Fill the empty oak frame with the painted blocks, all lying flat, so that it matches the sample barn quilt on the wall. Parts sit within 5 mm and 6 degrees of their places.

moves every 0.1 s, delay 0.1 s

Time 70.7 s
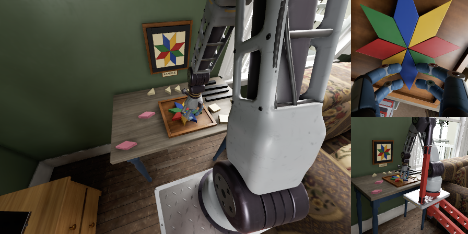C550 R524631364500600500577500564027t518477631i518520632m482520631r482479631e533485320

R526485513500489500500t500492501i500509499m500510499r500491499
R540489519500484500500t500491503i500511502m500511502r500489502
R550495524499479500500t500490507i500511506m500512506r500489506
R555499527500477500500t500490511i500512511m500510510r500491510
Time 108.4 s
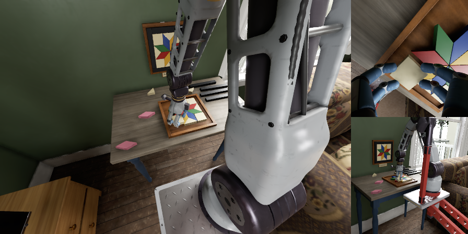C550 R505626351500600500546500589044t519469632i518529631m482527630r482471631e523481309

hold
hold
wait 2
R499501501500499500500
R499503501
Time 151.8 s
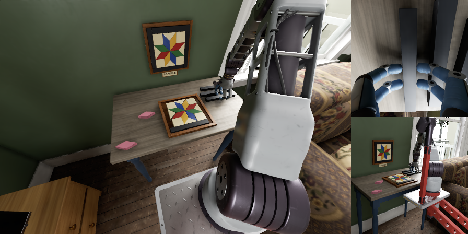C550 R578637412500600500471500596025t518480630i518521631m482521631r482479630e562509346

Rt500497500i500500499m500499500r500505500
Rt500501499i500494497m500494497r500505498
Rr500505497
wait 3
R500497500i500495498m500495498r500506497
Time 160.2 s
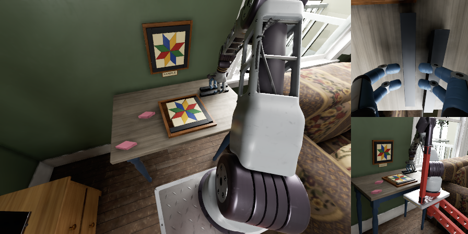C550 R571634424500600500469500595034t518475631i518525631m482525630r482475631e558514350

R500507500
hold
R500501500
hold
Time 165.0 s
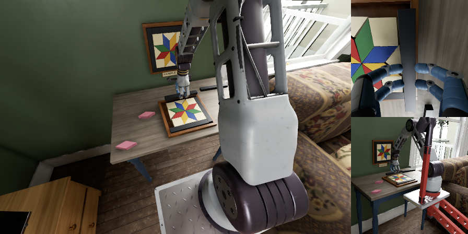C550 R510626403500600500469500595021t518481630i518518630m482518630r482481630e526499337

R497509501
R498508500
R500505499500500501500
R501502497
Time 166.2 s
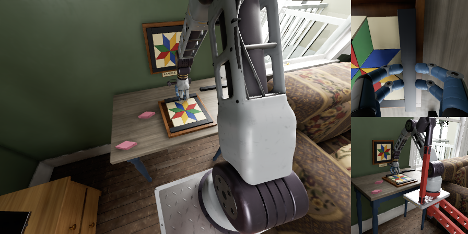C550 R510631401499600500469500595021t518481630i518518630m482518630r482481630e526500338

R500503500
R500502500
hold
hold
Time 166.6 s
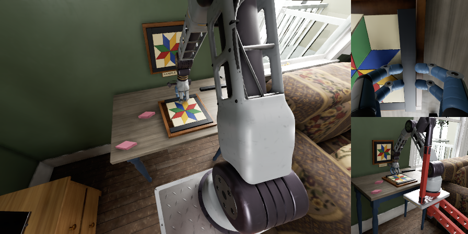C550 R510633401499600500469500595021t518481630i518518630m482518630r482481630e526501339

R500499500
Rt500508496i500485492m500486493r500515493
Rt500503499i500494498m500495498r500506498
R500499500t500499500i500500501m500500501r500500501
Ri500501500m500501500r500499500
Rt500498500
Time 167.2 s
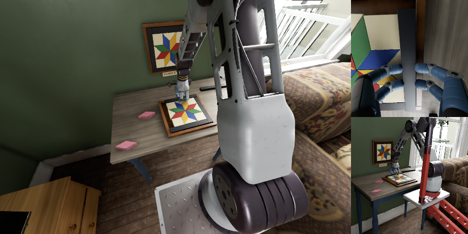C550 R510633401499600500469500595021t518480630i518518630m482518630r482481631e526501339

Rt500498500i500503500m500503500r500497500
Rt500495500i500506500m500506500r500494499
Rr500495500
hold
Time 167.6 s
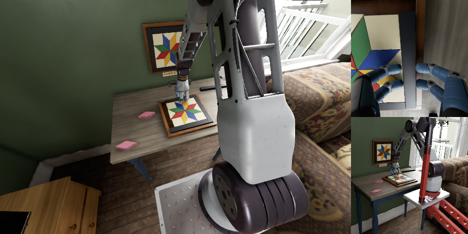C550 R510632401499600500469500595027t518478630i518520630m482521630r482478631e526501339

hold
Rt501500501i500501501
hold
R500499500
R501496501
R503492502
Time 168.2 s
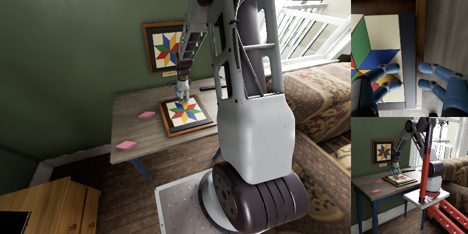C550 R510632401499600500469500595034t519475631i518525631m482525630r482475631e526500339

R510488507
R519486513
R531488520499501499500
R540493526500502499500
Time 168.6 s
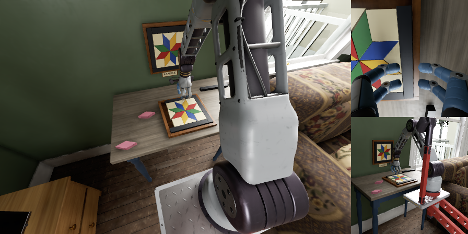C550 R514627404499600500469500595034t519475631i518525631m482525630r482475631e529499338

R546498531500502500500
R549499533
R550500533500501499500
R550500533501502499500
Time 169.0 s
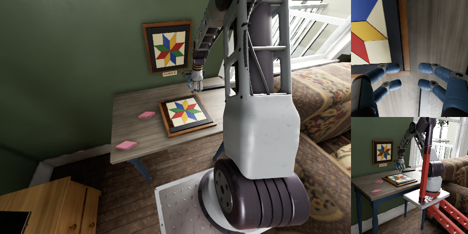C550 R533625417499600499472500596034t519475631i518525631m482525630r482475631e539504344

R548502532
R544503529500502500500
R535505523
R526506517
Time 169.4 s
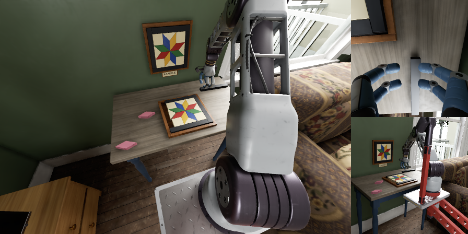C550 R554626431499600499474500597034t519475631i518525631m482525630r482475631e549514352

R514505510501500499500
R505503504
R501500501
hold
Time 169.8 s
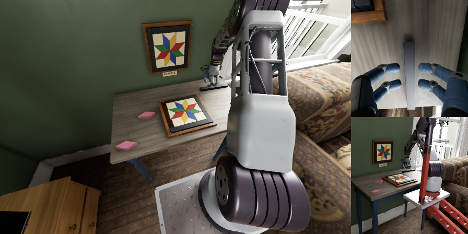C550 R561628436500600500474500597034t519475631i518525631m482525630r482475631e553519355

R500500500
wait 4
R503500501
R506500502
R511500503
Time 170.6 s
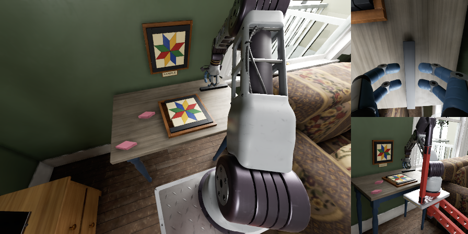C550 R562628437500600500475500597034t519475631i518525631m482525630r482475631e553519355

R515500504
R518502504
R517505505500499500500
R514510504
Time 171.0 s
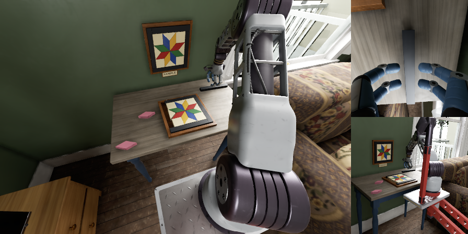C550 R568628438500600500475500597034t519475631i518525631m482525630r482475631e556521356

R510513503
R505515501
R502514500
R500511500
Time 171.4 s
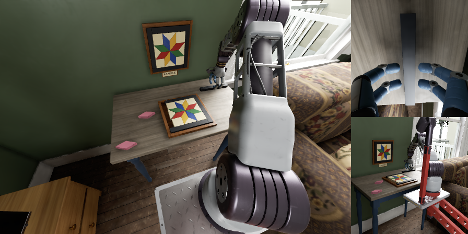C550 R572633440500600500474500596034t519475631i518525631m482525630r482475631e559526358

R500507500
R500503500
hold
hold
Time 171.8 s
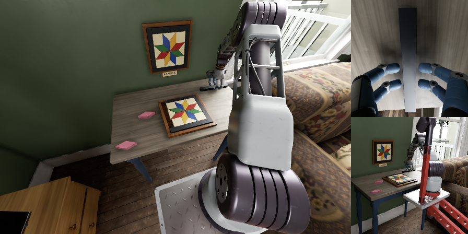C550 R573637440500600500474500596034t519475631i518525631m482525630r482475631e559527359

hold
Rt500504500i500496500m500497501r500504500
Rt500506500i500495500m500495501r500505500
Ri500495500m500495500r500505500
Ri500495500m500495500r500505500
Rt500497500i500499500m500494500r500505500
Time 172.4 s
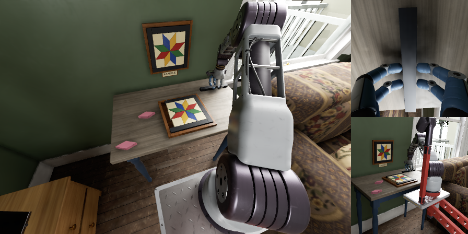C550 R573637440500600500474500596025t519480631i518521631m482521631r482479631e559527359

Rt500500499i500495498m500495498r500505498
Rt500506496i500488493m500488493r500512493
Rt500512493i500481488m500481488r500519488
Rt500512494i500481489m500481488r500520488
Rm500481489
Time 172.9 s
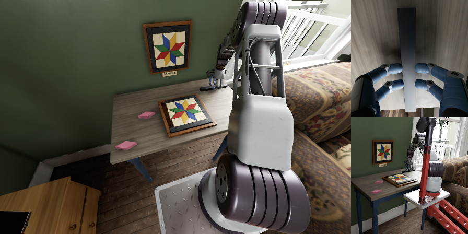C550 R573637440500600500474500596022t519480630i518518629m482518630r482481630e559527359

Rt499511494
hold
hold
R500497500
R499491500
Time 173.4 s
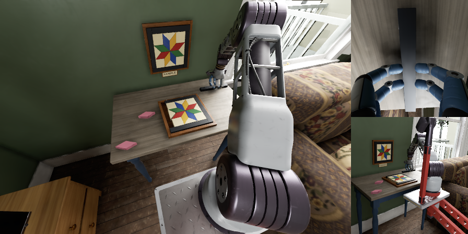C550 R573637440500600500474500597021t518480630i518518630m482518630r482481630e559527359

R499481499
R496475497500502500500
R488476491500506500500
R478481483500511500500
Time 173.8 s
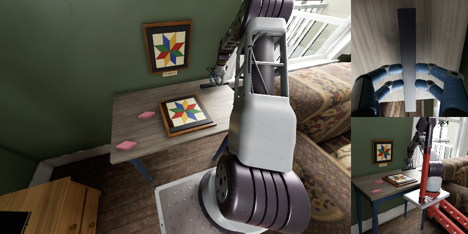C550 R571628439500600500476500597021t518480630i518518630m482518630r482481630e558523357

R467488473499517500500
R458495466499521500500
R452499462500523500500
R451499460500525500500
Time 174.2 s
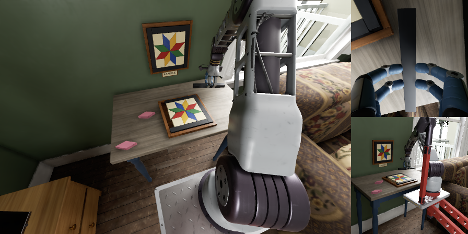C550 R556624426500600500503500600021t518480630i518518630m482518630r482481630e551511349

R451499460500525500500
R451500460499525501500
R450500459499525501500
R450500459499525500500
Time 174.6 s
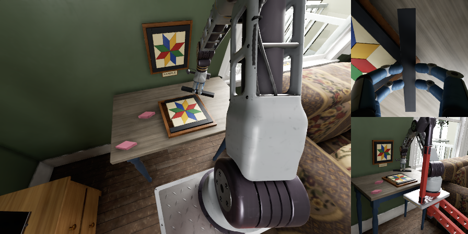C550 R534624408500600500540500592021t518480630i518518630m482518630r482481630e540499339

R450499460500525500500
R451499460500525501500
R451499460500525501500
R451500460499525500500m499482490
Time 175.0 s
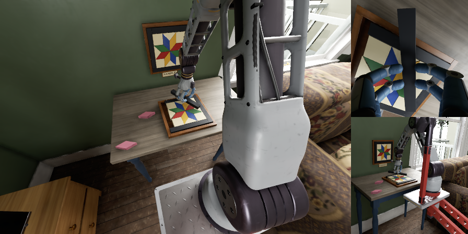C550 R513624389500600500571499570021t518480630i518518630m482518630r482481630e529492329

R452501461499525500500
R454502463500523501500
R463503469500519501500
R473504478499514501500
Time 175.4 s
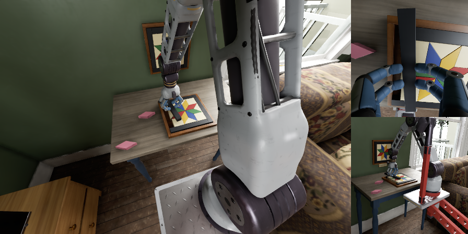C550 R492625372501600500591499541021t518480630i518518630m482518630r482481630e518488320

R484503488499508500500
R493502495500504500500
R498501498
hold
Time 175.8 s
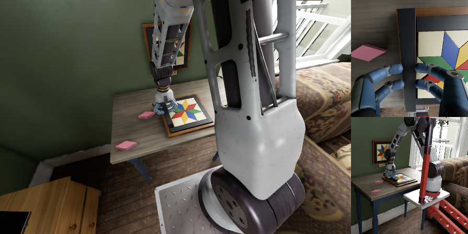C550 R487626367501600500595499530021t518480630i518518630m482518630r482481630e514488318

hold
hold
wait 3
R499501502
R499504503
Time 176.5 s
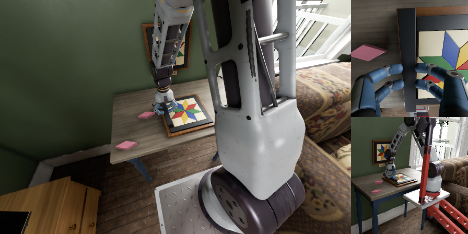C550 R487626367500600500595500530021t518480630i518518630m482518630r482481630e514488318

R499507504
R499509503501500501500
R500508502
R501505500t501511493i499482490m499482491r499520489
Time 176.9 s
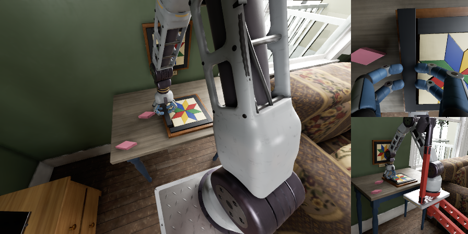C550 R486629369500600500595500530021t518480630i518518630m482518630r482481630e513490320

R503502499i499482490m499482491r499520489
R505501499i499481490m499482491r499520489
R506500499i499481488m499482490r499520488
R506500498i499481489m499482490r499520489
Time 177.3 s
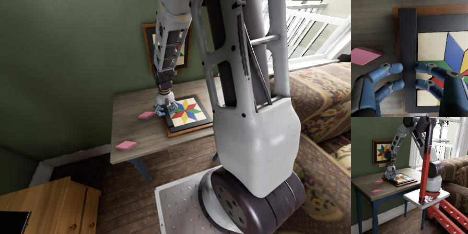C550 R488631369500600501595500531021t519481629i518518630m482518631r482481630e513490321

Ri499481488m499482490r499520489
R502501500i499481488m499482490r499520489
R501503500i499481488m499482490r499520489
R501505500i499481488m499482489r499520488
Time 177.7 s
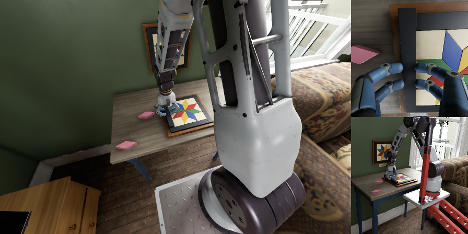C550 R489631368499600501595500531021t519480629i518518630m482518631r482481630e514490321

R501505500i499481488m499482489r499520488
R501504500t499511494i499481488m499482489r499520488
hold
hold
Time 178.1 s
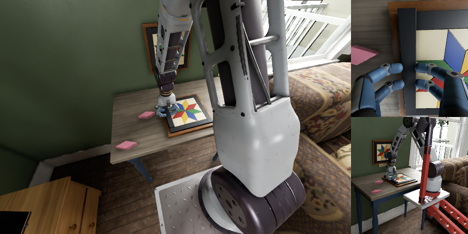C550 R489633368499600501595500531021t519480629i518518630m482518631r482481630e514491322

R500500500
Ri499481489m499482490r499520489
Rt500508496i499485492m499486493r499515492
Rt500503499i500495498m500495498r500506498
R500499500t500499500i500501500m500500501r500499500
Rm500501500
R500498500t500498500
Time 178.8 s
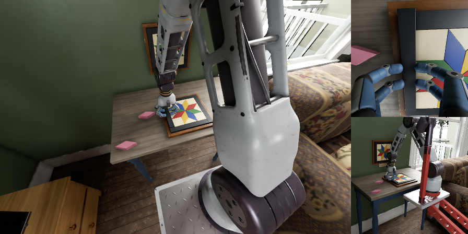C550 R489632368500600501595500531021t518480630i518518630m482518631r482481631e513491322

R500495500t500497500i500504500m500504499r500497500
R501489501t500494501i500507500m500507500r500494500
R502480502t500491501i500510500m500510500r500491500
R505472505t500490503i500512501m500512501r500489501
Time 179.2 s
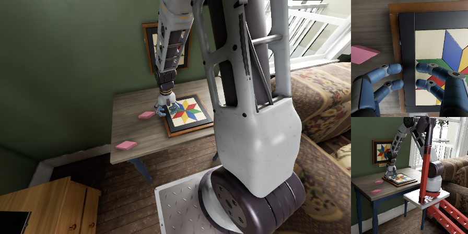C550 R489630368500600501595500530028t518477630i518521630m482521630r482478631e514490321

R512464511t500489507i500512506m500512506r500488506
R519459519t500490511i500512511m500511510r500489510
R528457527t500492510i500510511m500508510r500491510
R533460532499500499500t500496506m500505507r500494507
